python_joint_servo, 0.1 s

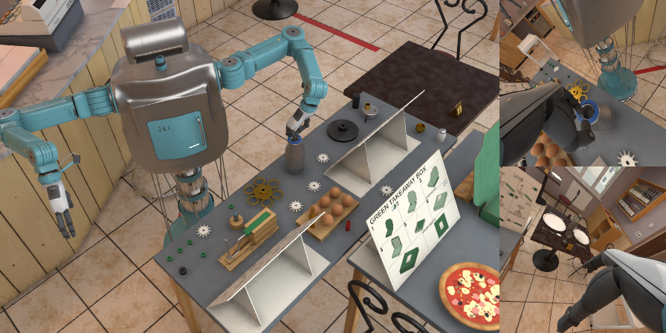R joints 124 82 -107 118 77 -69 39, 451 -378 332, 0 0 -100, 100 1 0, 96, tips 15 -12 123, 21 106 124, 4 106 125. L joints 94 121 -97 127 106 -81 -69, 175 461 201, -15 25 -96, -26 92 28, 5, tips 17 -33 107, 18 -62 108, 6 -43 74. Torso joints 400. Base. Camera 1462 31 1486, -67 11 -73, 24 97 -7
right.servo_j([2.157, 1.425, -1.868, 2.062, 1.351, -1.206, 0.672])
right.gripper.move(0.096)
right.move_thumb(0.015, -0.012, 0.123)
right.move_index(0.021, 0.106, 0.124)
right.move_middle(0.004, 0.106, 0.125)
left.servo_j([1.643, 2.106, -1.702, 2.208, 1.858, -1.410, -1.205])
left.gripper.move(0.005)
left.move_thumb(0.017, -0.033, 0.107)
left.move_index(0.018, -0.062, 0.108)
left.move_middle(0.006, -0.043, 0.074)
torso.move(0.400)
base.move(0.000, 0.000, 0.000)

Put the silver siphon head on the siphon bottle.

left.servo_j([1.646, 2.104, -1.675, 2.204, 1.884, -1.442, -1.225])
left.move_middle(0.006, -0.044, 0.074)
